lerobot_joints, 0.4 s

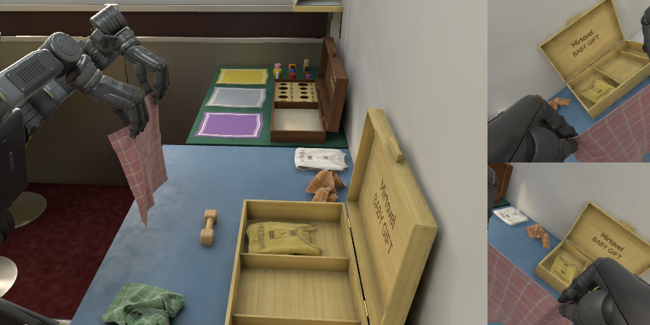R joints 143 27 -91 104 -86 76 -105, 461 1 1131, 7 16 -98, 98 16 10, 0, tips 14 43 124, 22 50 126, 5 50 125, -13 47 122, -27 49 109. L joints 137 55 -84 111 95 -83 54, 462 184 1133, 8 -15 -99, -98 15 -10, 0, tips 15 -45 124, 21 -52 126, 3 -44 125, -13 -47 121, -28 -49 109. Torso joints 181. Base. Camera 796 -957 1561, -8 88 -47, 100 8 -1
{"right_j1.pos": 142.8, "right_j2.pos": 26.8, "right_j3.pos": -91.4, "right_j4.pos": 103.9, "right_j5.pos": -85.9, "right_j6.pos": 76.4, "right_j7.pos": -104.8, "right_grip.pos": 0, "right_thumb_x.pos": 14.2, "right_thumb_y.pos": 43.0, "right_thumb_z.pos": 124.4, "right_index_x.pos": 21.6, "right_index_y.pos": 50.2, "right_index_z.pos": 125.6, "right_middle_x.pos": 5.0, "right_middle_y.pos": 50.4, "right_middle_z.pos": 125.2, "right_ring_x.pos": -12.6, "right_ring_y.pos": 47.1, "right_ring_z.pos": 121.5, "right_little_x.pos": -27.5, "right_little_y.pos": 49.1, "right_little_z.pos": 109.4, "left_j1.pos": 136.8, "left_j2.pos": 55.3, "left_j3.pos": -83.5, "left_j4.pos": 111.2, "left_j5.pos": 95.3, "left_j6.pos": -83.3, "left_j7.pos": 54.2, "left_grip.pos": 0, "left_thumb_x.pos": 14.9, "left_thumb_y.pos": -45.1, "left_thumb_z.pos": 123.7, "left_index_x.pos": 21.4, "left_index_y.pos": -52.3, "left_index_z.pos": 126.3, "left_middle_x.pos": 3.0, "left_middle_y.pos": -44.2, "left_middle_z.pos": 124.5, "left_ring_x.pos": -12.9, "left_ring_y.pos": -46.8, "left_ring_z.pos": 121.3, "left_little_x.pos": -28.0, "left_little_y.pos": -49.3, "left_little_z.pos": 108.7, "t1.pos": 180.8, "forward.pos": 0.0, "left.pos": 0.0, "turn_left.pos": 0.0}

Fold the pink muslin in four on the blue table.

{"right_j1.pos": 142.8, "right_j2.pos": 26.8, "right_j3.pos": -91.4, "right_j4.pos": 103.9, "right_j5.pos": -85.9, "right_j6.pos": 76.4, "right_j7.pos": -104.9, "right_grip.pos": 0, "right_thumb_x.pos": 19.2, "right_thumb_y.pos": 76.5, "right_thumb_z.pos": 106.6, "right_index_x.pos": 18.3, "right_index_y.pos": 30.1, "right_index_z.pos": 115.6, "right_middle_x.pos": 5.0, "right_middle_y.pos": 40.6, "right_middle_z.pos": 120.7, "right_ring_x.pos": -12.6, "right_ring_y.pos": 47.0, "right_ring_z.pos": 121.5, "right_little_x.pos": -27.5, "right_little_y.pos": 49.6, "right_little_z.pos": 109.3, "left_j1.pos": 136.8, "left_j2.pos": 55.4, "left_j3.pos": -83.5, "left_j4.pos": 111.2, "left_j5.pos": 95.3, "left_j6.pos": -83.4, "left_j7.pos": 54.1, "left_grip.pos": 0, "left_thumb_x.pos": 19.7, "left_thumb_y.pos": -75.4, "left_thumb_z.pos": 107.4, "left_index_x.pos": 18.9, "left_index_y.pos": -29.8, "left_index_z.pos": 116.5, "left_middle_x.pos": 4.6, "left_middle_y.pos": -38.3, "left_middle_z.pos": 120.9, "left_ring_x.pos": -12.9, "left_ring_y.pos": -46.6, "left_ring_z.pos": 121.2, "left_little_x.pos": -27.9, "left_little_y.pos": -49.8, "left_little_z.pos": 109.2, "t1.pos": 180.8, "forward.pos": 0.0, "left.pos": 0.0, "turn_left.pos": 0.0}
